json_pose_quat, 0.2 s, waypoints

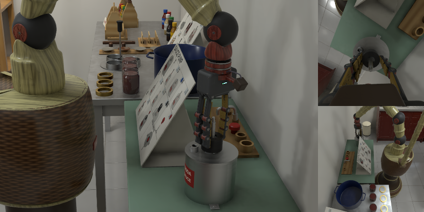R 560 -269 972, -1 1 -100, 76 65 0, 54. Camera 462 -1364 1510, -4 92 -39, 100 4 1
{"arm": {"position": [0.560, -0.269, 0.972], "rotation": [0.007, -0.416, -0.909, -0.001], "gripper": 0.054}}

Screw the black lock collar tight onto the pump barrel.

{"arm": {"position": [0.560, -0.269, 0.971], "rotation": [0.006, -0.662, -0.750, 0.000], "gripper": 0.051}}
